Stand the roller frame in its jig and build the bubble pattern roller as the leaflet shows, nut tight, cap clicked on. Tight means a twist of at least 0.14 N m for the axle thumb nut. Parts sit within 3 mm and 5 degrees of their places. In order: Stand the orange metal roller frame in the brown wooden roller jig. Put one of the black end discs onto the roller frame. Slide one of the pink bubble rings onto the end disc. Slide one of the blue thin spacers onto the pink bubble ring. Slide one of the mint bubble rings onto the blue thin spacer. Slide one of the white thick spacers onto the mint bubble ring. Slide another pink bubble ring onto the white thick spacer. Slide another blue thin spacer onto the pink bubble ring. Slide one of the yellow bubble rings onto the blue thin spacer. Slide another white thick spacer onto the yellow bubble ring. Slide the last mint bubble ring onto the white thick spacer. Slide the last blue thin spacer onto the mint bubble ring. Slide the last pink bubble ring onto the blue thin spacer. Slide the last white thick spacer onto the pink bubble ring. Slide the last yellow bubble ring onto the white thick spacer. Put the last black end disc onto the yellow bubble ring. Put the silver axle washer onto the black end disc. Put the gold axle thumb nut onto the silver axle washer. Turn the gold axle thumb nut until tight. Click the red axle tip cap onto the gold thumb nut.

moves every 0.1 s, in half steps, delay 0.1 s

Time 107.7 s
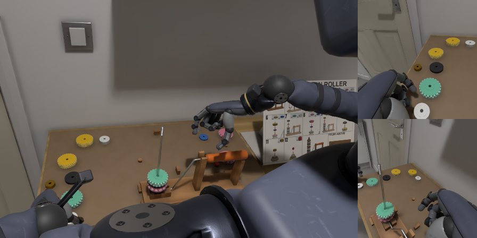C535 R531615390470589466424500566044t515506621i515588622m506544574r490540566l479539559e645583388 L446653352525589538583500444045t515494621i515412622m506456574r490460566l479461560e419571259

L487504491500488500500
L496502497
L500500500
hold
L500502500t500498498i500504494
L503512505t501491490i502511486
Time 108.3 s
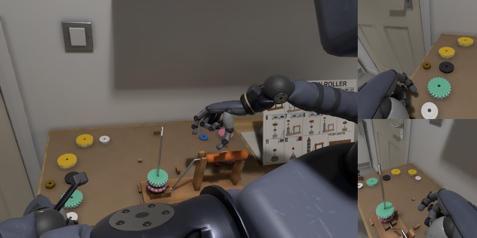C535 R531615390470589466424500566044t515506621i515588622m506544574r490540566l479539559e645583388 L443653350523589540587500450045t515494621i515413621m506456574r490460566l479461560e419571258

L508522512t501489491i501507495
L509528514t500495497i500502501m500500499r500500499l500500499
L507530514t500500495i500502496m500500501r499500500l500499500
L508530512t500500494i500501493m500500501
L508528512i500500494r500500501e496516530
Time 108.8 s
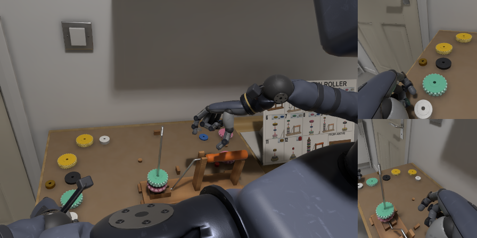C535 R531615390470589466424500566044t515506621i515588622m506544574r490540566l479539559e645583388 L445660353523589540587500450030t516485611i516423611m506456574r490460566l479461559e418575264

L506524509t499501501i499498500
L504516509t500497499i500504499m500500498r500500499l500500499
L505516505t500498499i500502500m500500499r500499500l500501500
L503512505t500498499r500500499l500501500
Lt501500499i500499500m500500501r500500501
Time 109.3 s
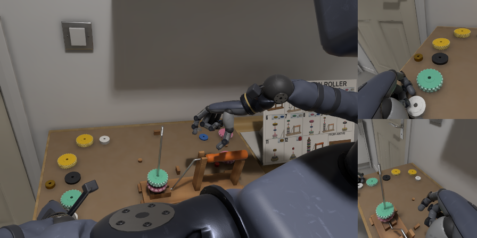C535 R531615390470589466424500566044t515506621i515588622m506544574r490540566l479539559e645583388 L446665356523589540587500450027t516482607i516424608m506456574r490460566l478461560e418579269

hold
hold
hold
hold
hold
Lt500495500i500505500
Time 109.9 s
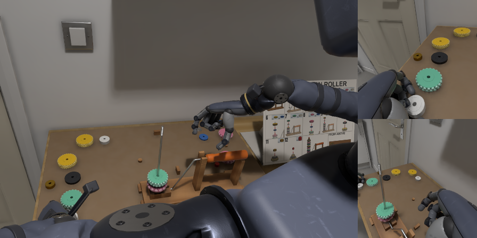C535 R531615390470589466424500566044t515506621i515588622m506544574r490540566l479539559e645583388 L446666356523589540587500450028t517483606i516424608m506456574r490460566l478461560e418580270

hold
L498502498i500505500
Li501505500
L500500500i501505500
Li500501500
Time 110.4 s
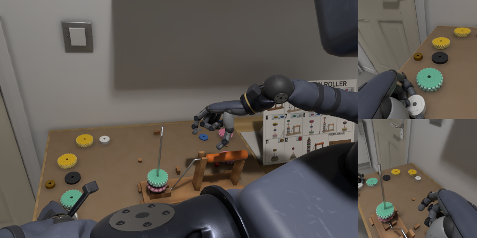C535 R531615390470589466424500566044t515506621i515588622m506544574r490540566l479539559e645583388 L446666356523589540587500450020t517478607i517430608m506456574r490460566l478461560e418579270

Lt500498499i500503498m500500499r500500499l501500499
Lt501493498i501508496m500500497r500500497l501500497
Lt501490497i502511495
Lm500500497r500500497l501500497
Li501509497m500500497r500500497l501499497
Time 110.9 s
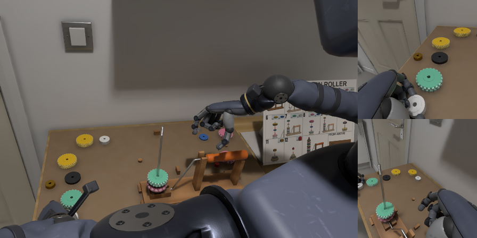C535 R531615390470589466424500566044t515506621i515588622m506544574r490540566l479539559e645583388 L446666356523589540587500450018t517477607i517432607m506456571r490460564l479461557e418580270

Lt500495498i501506499m500500497r500500497
Lm500500497r500500497l500500498
Lm500500497r500500497l500500498
L500490498m500500497l500500498
L500474498
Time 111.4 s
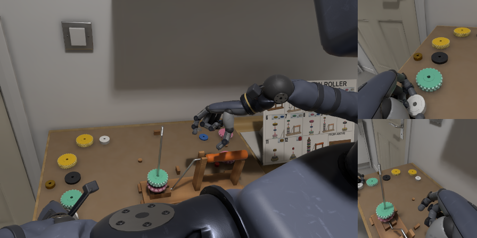C535 R531615390470589466424500566044t515506621i515588622m506544574r490540566l479539559e645583388 L446666356523589539587500450018t517476607i517431608m506456567r490460559l479460553e418580270

L501452504500504500500m500500497r500499498l500499499
L505432515500508500500
L512424531500516500500
L518430551498526500500m500499499r500499499l500499499
L524436564498534500500
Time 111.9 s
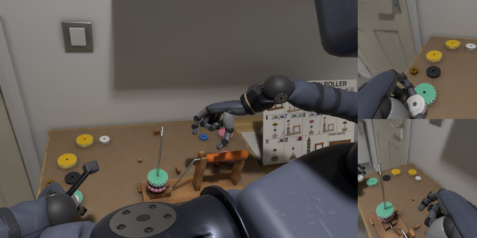C535 R531615390470589466424500566044t515506621i515588622m506544574r490540566l479539559e645583388 L448651360526589537582500443018t517476607i517432608m506456563r490459557l478459552e418575266

L527438567500538500500
L535436558502538500500r499498499
L544430546502538500500
L554426535500538500500
L560422526500538500500e496482530
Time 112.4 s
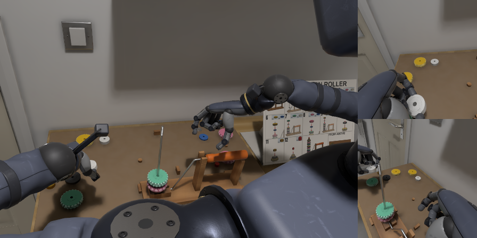C535 R531615390470589466424500566044t515506621i515588622m506544574r490540566l479539559e645583388 L458633375537589526558500419018t517476607i517431608m506455563r490457556l478459551e417573272

L565418519500538500500e496478530
L567418513500536500500e498482532
L570418508498536498500e498482538
L571418504500534498500t500494498i501508498e500480541
L573420504500534500500t500493497i501509497e503478546
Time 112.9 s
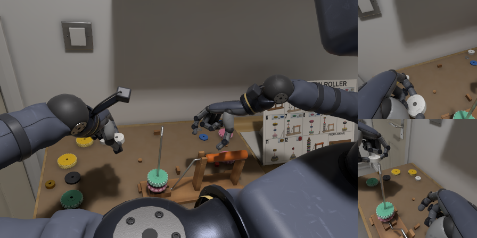C535 R531615390470589466424500566044t515506621i515588622m506544574r490540566l479539559e645583388 L476611378544589512528500404018t517476607i517432608m506455563r490457556l478459551e416568280

L575424505500532500500t501491497i502511496e505476556
L571440504500526500500t501490496i502512495e505480554
L558470504500514498500t500494497i501508497e509484547
Re502494500 L538494502t500495498i501506498e508494530
L516500501
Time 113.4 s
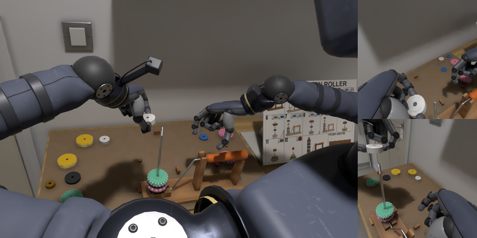C535 R532615390470589466424500566044t515506621i515588622m506544574r490540566l479539559e645583388 L493597379545589503507500400018t517477607i517432608m506455563r490457556l478459551e417563294

L504500499500500500500
hold
L500500500
L506500501503500507500
L518500500507500516500
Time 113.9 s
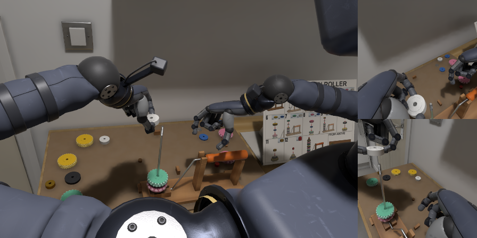C535 R531615390470589466424500566044t515506621i515588622m506544574r490540566l479539559e645582388 L494597379545589503507500400018t517477607i518432608m506455563r490457556l478459551e417563296

L529500500510498522500
L531502500512498523500
L524504501509498516500
L516506501
L508506500
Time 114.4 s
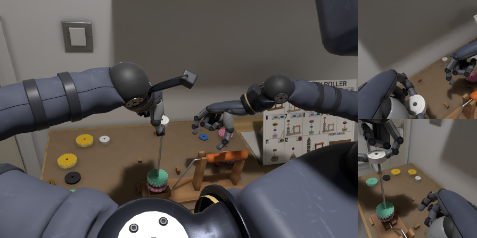C535 R532615390470589466424500566044t515506621i515588622m506544574r490540566l479539559e645582388 L500598380530595511507509401018t517477607i518432608m506455563r490457556l478459551e420561304

L502506498
L500506498
L500508500
L500508500
L500508500
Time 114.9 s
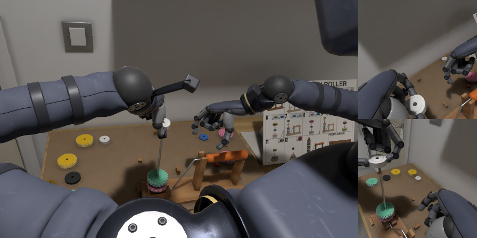C535 R531615390470589466424500566044t515506621i515588622m506544574r490540566l479539559e645582388 L501600380530595511507509401018t517477607i518432608m506455563r490457556l478459551e420561306

L500506500
hold
hold
hold
L500510498
L500520498
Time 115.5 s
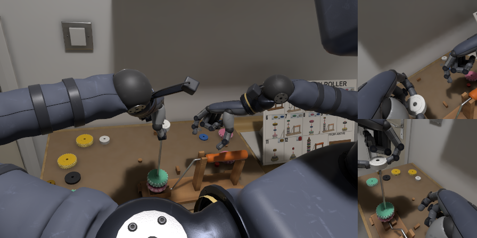C535 R531615390470589466424500566044t515506621i515588622m506544574r490540566l479539559e645582388 L501601380530595511507509401018t517477607i518432608m506455563r490457556l478459551e420562306

L500524498
L500522498
L500520498
L500516500
L500510500
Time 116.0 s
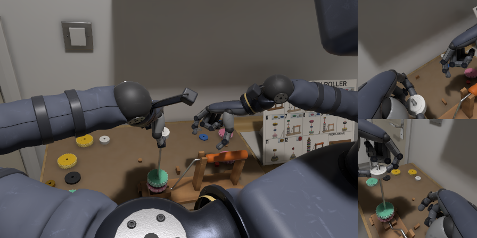C535 R531615390470589466424500566044t515506621i515588622m506544574r490540566l479539559e645582388 L501607379530595511507509401018t517477607i518432608m506455563r490457556l478459551e420565306

hold
hold
hold
L500518500496500501500t500496497i500506498
L500540502492502500500t500496498i500505499
L500564502490502500500t500497498e502518509
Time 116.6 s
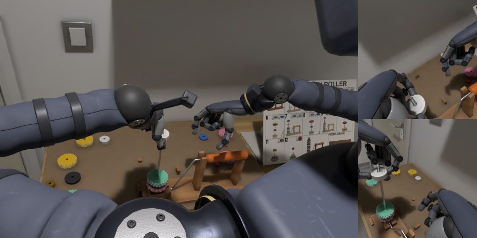C535 R531615390470589466424500566044t515506621i515588622m506544574r490540566l479539559e645582388 L501609379529595510507508401018t517476607i517432608m506455563r490457556l478459551e420566306

L500580502490500498500m500500501r500500501e504528509
L498590500494500499500i501505498l500500501e507538507
L498590500m500500502
L498588500
L500584500t500496498i501506498m501500500
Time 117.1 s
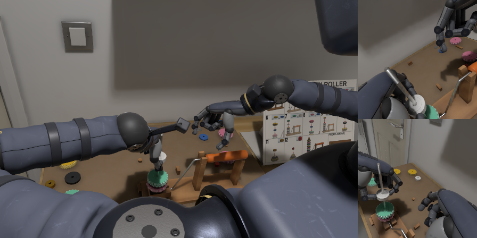C535 R531615390470589466424500566044t515506621i515588622m506544574r490540566l479539559e645582388 L501630380530595503506501400018t517476607i517431608m506455564r490457557l478459552e421575308

L500562498i501507498m500500499r500500499
L500534498t500495498l501500499
L500514500t500496498m500500499
Lt500498499i500504499
Lm500500501r500500501l500500501
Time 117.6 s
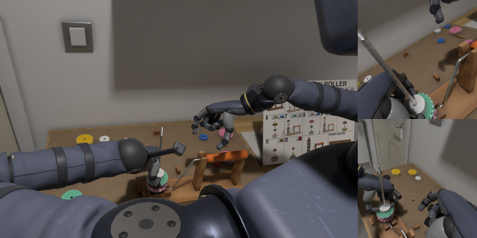C535 R531615390470589466424500566044t515506621i515588622m506544574r490540566l479539559e645582388 L501644379530595503506502400018t517476607i517431608m507455563r490457556l478459551e422583308

hold
Lm500500502r500500502l500501502
R504500501500502500500t500499501i500501501 Lt500499499i501503499
R518504512500510500500 Li500501500m500500499r500500499l500500499
R534508525500518500500t500499501i500500501 Lt500501500i500499500
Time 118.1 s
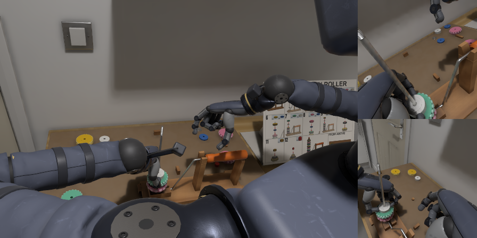C535 R532615391470589466425500566045t515506622i515589622m506544574r490540566l479539559e645582388 L501644380530595504507502400019t517477607i517431608m507455565r490457558l478459553e422583308

R555510540500528500500i500500501 Lt500502500i500498500m500500499
R568512548500534500500 L498498500t499504500i499497499
R575514554500538500500 L488490500t499505500i499496499
R573518551500538500500 L472478498i499495500m500501505r500501502l500500503
R571518551500538500500 L448460496t500501500i500497500m500500506r500502507l501501503e478458455
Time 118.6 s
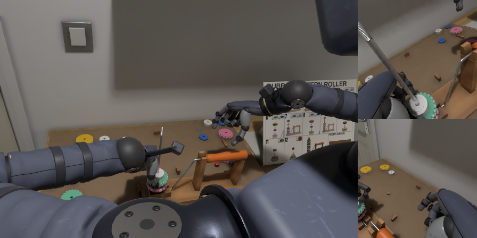C535 R548618403461589476447500585046t515505622i515589623m506544574r490540566l479539559e658581379 L499642380530595504507502400026t516481607i516426608m507455564r490458557l478459551e422582307

R567522550500538500500 L426446491498500498500m500500506l501502506e475446434
R564530549500540500500 L418434483499500494500m500500505r500501503e476446414
R556538546500540498500 L420428474498500487500m500501504r500500502l500500503
R547552542500538498500 L423426466499500484500r500500502l500500502
R537566538500538500500 L427428465500500482500
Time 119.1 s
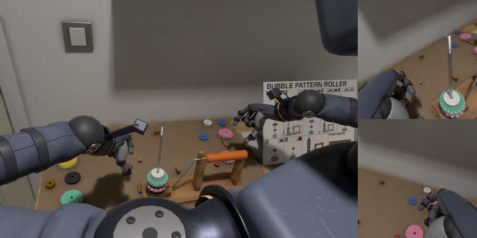C535 R564626417455589491480500598046t515505622i515589623m506544574r490540566l479539559e667581370 L480626375536593503507501400026t517482607i516424608m507456573r490460564l478461558e416570288

R524586533500538500500 L445442471499500484500m499500501r500500502
R509596526500536498500e475546513 L464460478498502487500l501500501
R502584519500528498500e473544513 L482480490
R499558514502520500500e480532508
R501530506
